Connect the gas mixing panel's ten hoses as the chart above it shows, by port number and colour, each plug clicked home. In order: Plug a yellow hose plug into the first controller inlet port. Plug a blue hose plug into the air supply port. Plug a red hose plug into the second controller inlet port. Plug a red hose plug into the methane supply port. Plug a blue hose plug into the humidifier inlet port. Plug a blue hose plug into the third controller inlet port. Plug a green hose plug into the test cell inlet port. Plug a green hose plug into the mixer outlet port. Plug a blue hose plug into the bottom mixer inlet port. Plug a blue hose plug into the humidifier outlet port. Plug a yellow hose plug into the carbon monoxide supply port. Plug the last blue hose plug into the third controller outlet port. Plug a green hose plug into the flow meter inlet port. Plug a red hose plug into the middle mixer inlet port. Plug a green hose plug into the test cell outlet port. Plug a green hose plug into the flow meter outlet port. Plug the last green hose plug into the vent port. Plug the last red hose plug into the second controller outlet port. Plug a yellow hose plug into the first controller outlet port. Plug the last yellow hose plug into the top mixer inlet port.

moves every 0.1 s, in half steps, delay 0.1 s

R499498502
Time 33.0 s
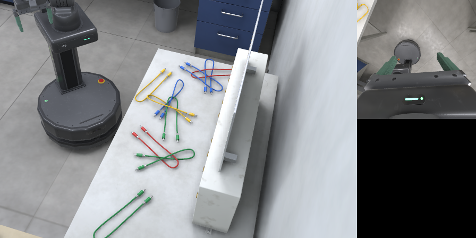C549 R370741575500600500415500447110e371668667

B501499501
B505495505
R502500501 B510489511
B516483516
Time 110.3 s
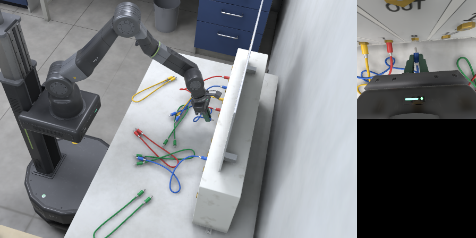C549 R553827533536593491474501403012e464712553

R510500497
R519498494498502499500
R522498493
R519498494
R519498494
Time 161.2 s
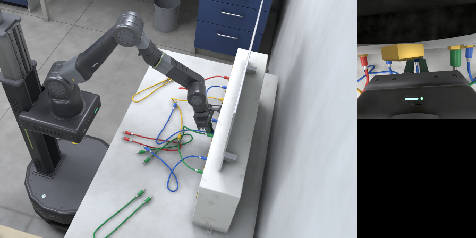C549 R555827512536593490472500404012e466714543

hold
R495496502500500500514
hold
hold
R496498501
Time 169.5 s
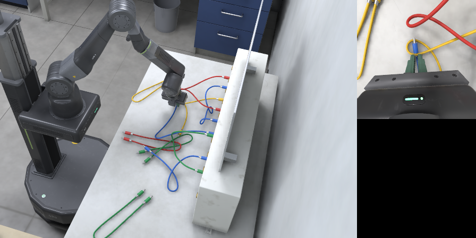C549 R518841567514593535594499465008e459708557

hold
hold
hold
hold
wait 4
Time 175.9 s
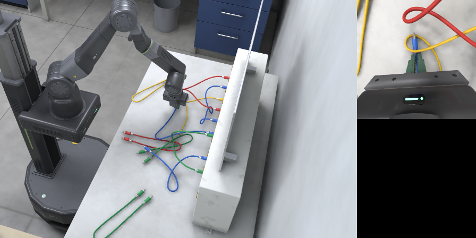C549 R518842565510595529594500466005e461709558

R463468485
R448474480
R437484474
R433494473
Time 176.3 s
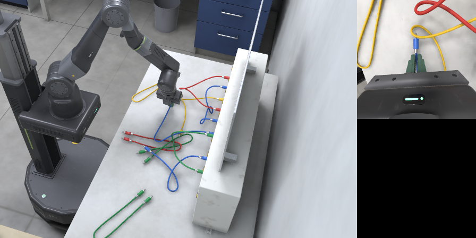C549 R507836561510595529594500466005e451702555

R435504475
R440514477
R461522484
R481524493
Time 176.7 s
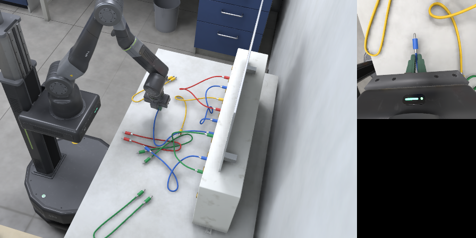C549 R496839556510595529594500466005e448700553

R494516498
R498504499
hold
hold
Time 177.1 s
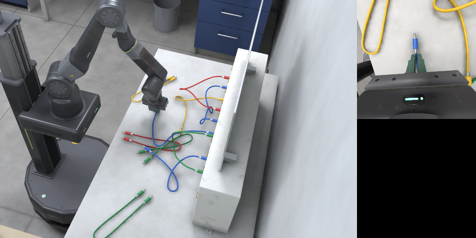C549 R495841556510595529594500466005e450701553

R498500499500500500517
hold
hold
hold
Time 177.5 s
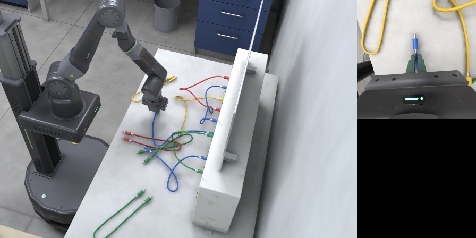C549 R495842556510595529594500466022e450701553

hold
hold
R497496501
R499486502
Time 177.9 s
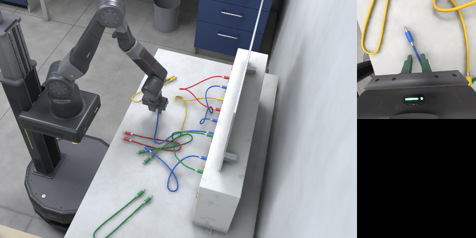C549 R495841556510595529594500466022e450701553

R502474505501500498500
R509466516503500497500
R518466527505500498503
R526470536507500498500
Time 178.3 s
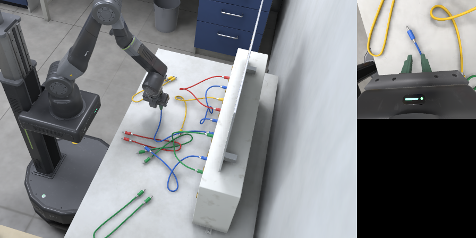C549 R497835559512594531594500466022e446698554

R527476539507500498504
R521484531507500498500
R512490521
R506494508
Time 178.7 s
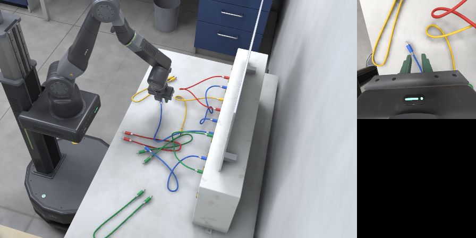C549 R502832566512593535594500466026e445698556

R499496502
hold
hold
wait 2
R497504503500492500500
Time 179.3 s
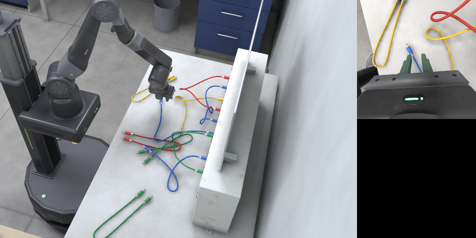C549 R502831566512593535594500466026e445698556

R493508508500484500500
R490512516500474500500
R487514519501466498500
R486518521501462498500
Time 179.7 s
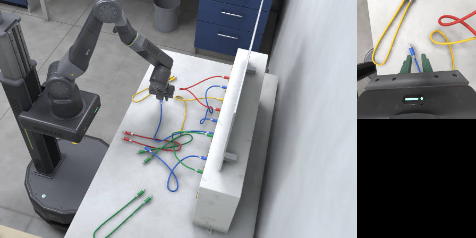C549 R501834569506593537599500485026e448700557

R487520519500464500500
R489524513500474500500
R492528506500486500500
R497526503500494500500
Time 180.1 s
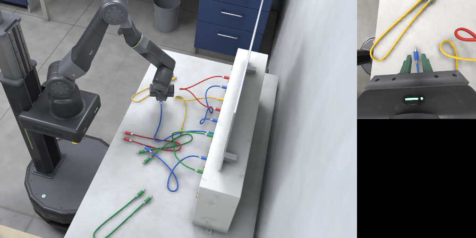C549 R499839573499593537600500504026e452703559

R497520501500498500474
R498510499
hold
hold
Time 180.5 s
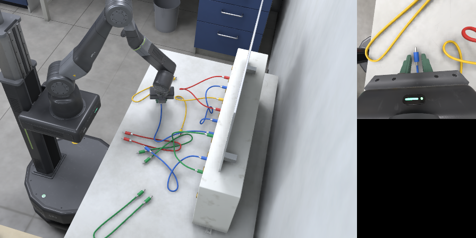C549 R499843573498593537600500506024e456706560

hold
hold
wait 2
R498482499
R499462497500504500500
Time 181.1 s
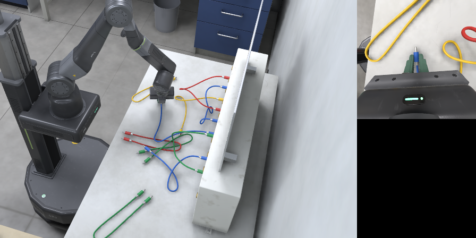C549 R499841573498593537600500506013e455705560

R503442486500514500500
R510426472502528501500
R520418450502542501500
R527420429500550500500
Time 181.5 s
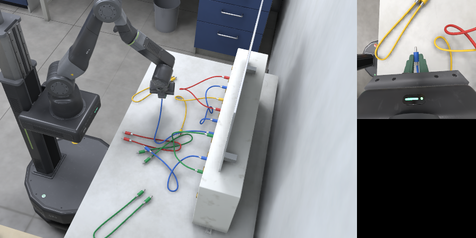C549 R502826566506593537599500485013e443697555

R532428414500554500500
R537436405500556500500
R537444399498558499500
R539452395498558499500
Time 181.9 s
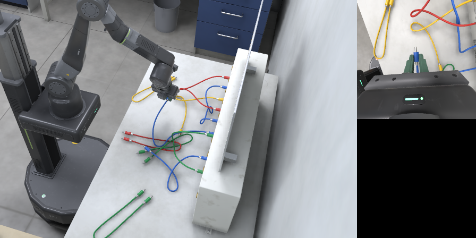C549 R508813548519593533587500450013e435693549

R539458393500556500500
R542462392500556500500
R541466389498558499500
R541468389498560499500
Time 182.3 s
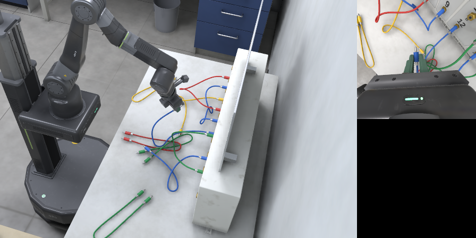C549 R517804524531593522557501418013e432692543

R541470389498560499500
R542474390498560499500
R542476390498562499500
R542478396498562499500
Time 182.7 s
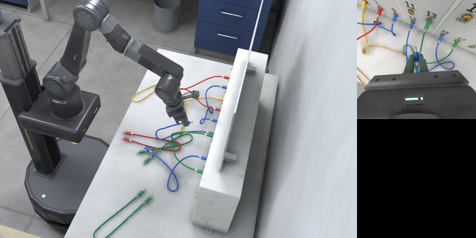C549 R526798499537593506514501401013e435694537

R539482418498556499500
R535488442498544499500
R533492467498526499500
R529496485498510499500
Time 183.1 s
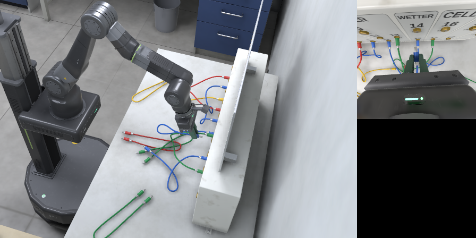C549 R535795482536593491476500403013e442698532

R517498495
hold
R499498502501500498500
hold
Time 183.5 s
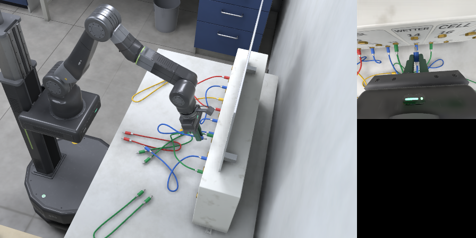C549 R538794481536593490473500404013e445700531

hold
hold
hold
R507498498
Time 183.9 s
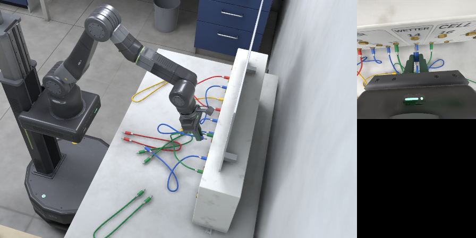C549 R538795481537592490473500404013e445700531

R516498497
R518500498
R516500497
R516498497
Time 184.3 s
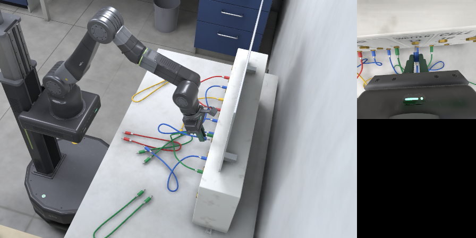C549 R542795480537593490473500404013e447702531

R516498497
R518498496
R523500495
R523500495
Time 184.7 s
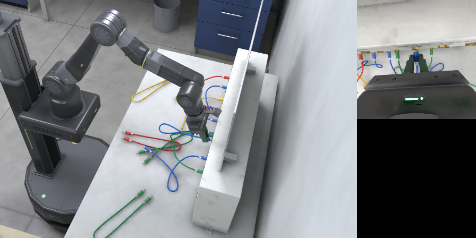C549 R545794479535593490473500404013e451705530

R525500494499500497500
hold
R518500496
hold
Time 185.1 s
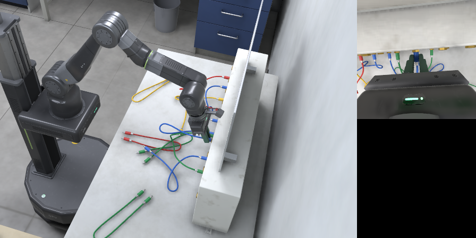C549 R546794479534593491473500404013e452706529

hold
R506500500
R497500503
R495500502
hold
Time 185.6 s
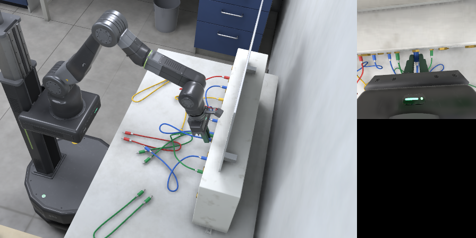C549 R546794479536593490473500404013e451705530

hold
R497500503500500500513
hold
hold
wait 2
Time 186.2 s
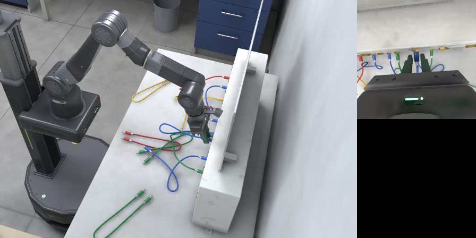C549 R546795479536593490473500404026e451704530

hold
R496490501
R490474503
R484456509500510500500
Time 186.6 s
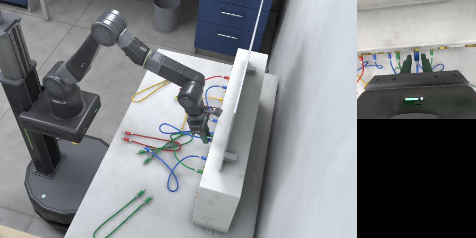C549 R545793480536593490473500404026e450704530

R480444521500528500500
R476452538500544500500
R470476557500556500500
R466504569500564500500
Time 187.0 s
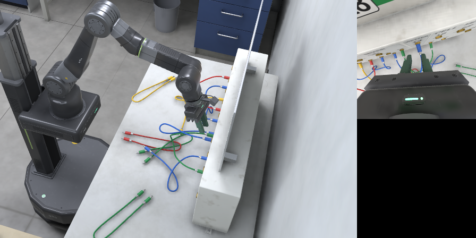C549 R541783486533593481450500413026e444699535

R464528574500566500500
R462550578500566500500
R462566580500564500500
R462578578500564500500
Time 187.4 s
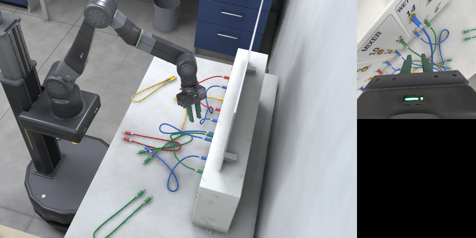C549 R533792503520593468415500448026e442697545

R466584573502562501500
R468590567503558499500
R471596560501554498500
R475594548500546500500
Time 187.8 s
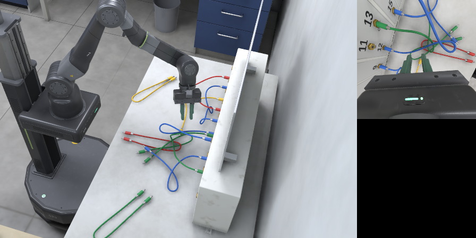C549 R525814520502593462400500496026e453703554

R481586536500538500500
R486568521500528500500
R492548510502516501500
R494528504503508499500
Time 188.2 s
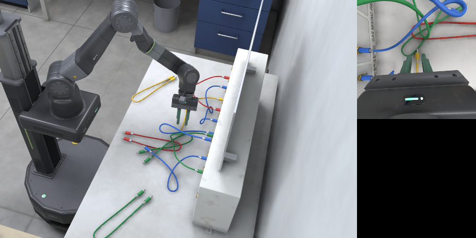C549 R523829525493592462401500517026e461710557

R496510501501504498500
hold
hold
R500514500500504500500
R500528500500508500500
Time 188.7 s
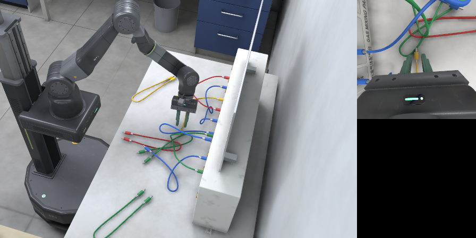C549 R522831526493593463402500520026e463711557

R500536500500508500500
R497536501500506500500
R497532501
R498522499
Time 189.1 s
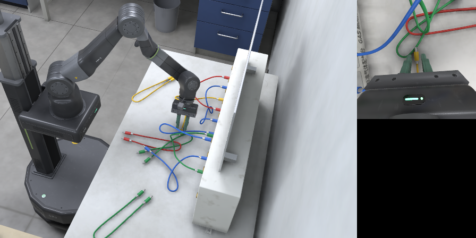C549 R523839526490593463403500525026e468716558

R498512499
hold
hold
R498498499501500498474
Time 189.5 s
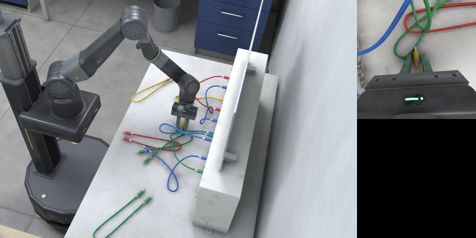C549 R523842526490593463403500525026e470718558

hold
hold
R498498499
hold
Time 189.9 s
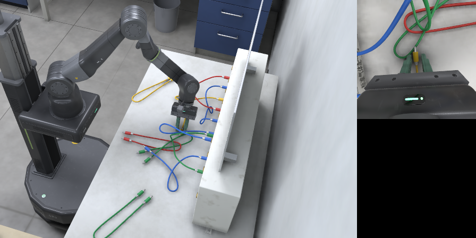C549 R523842526491593464403500525026e469718558

hold
hold
hold
hold
R498482499
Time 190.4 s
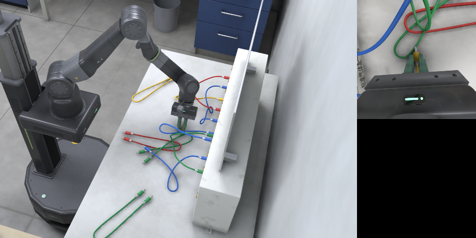C549 R523842526491593464403500525012e469718558

R500464500
R504444508502490501500
R511430518502478501500
R521418537502466501500
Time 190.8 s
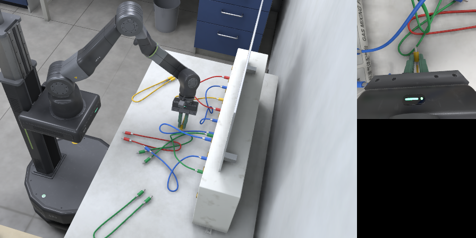C549 R524831528494593464401500517012e463712558

R530414553502456501500
R540420569504450499500
R545430577506448500500
R550438583504446501500
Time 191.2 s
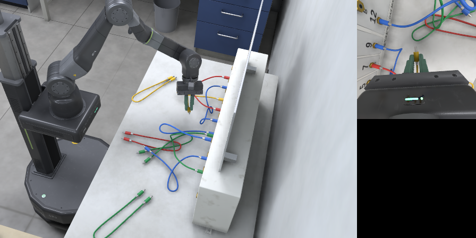C549 R532815540505594466401500485012e456706562

R551446590504446501500
R555452593506444502500
R555456593506442502500
R556462596504442501500
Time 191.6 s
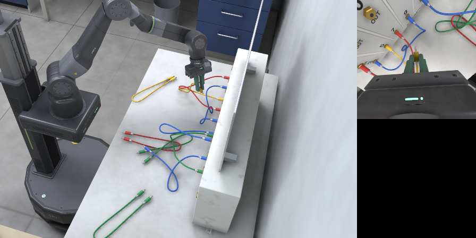C549 R544804560517595473416499445012e453705569

R556466596503440503500
R555470591505440504500
R554472582505442504500
R551478562503448503500
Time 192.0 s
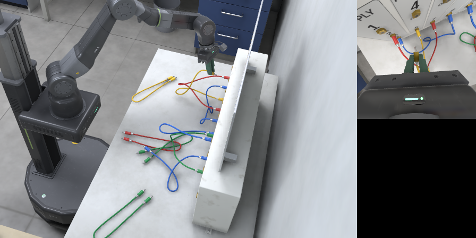C549 R559796583524596487454499411012e458711577

R544484538501458503500
R535490514502476501500
R528496497503490499500
R515498493
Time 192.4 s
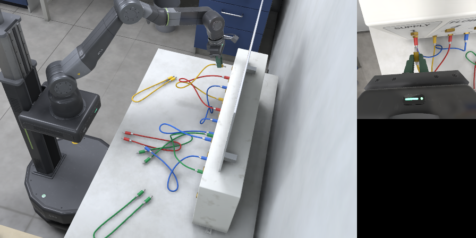C549 R567794588525597493473500404012e463715578

hold
hold
R498498499
R501498498
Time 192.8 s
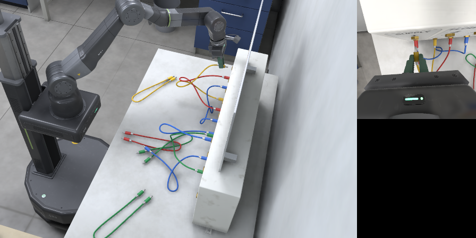C549 R568794588525597493474500404012e464716578

R508498496499502502500
R513498494501504503500
R515498493501504503500
R515496493
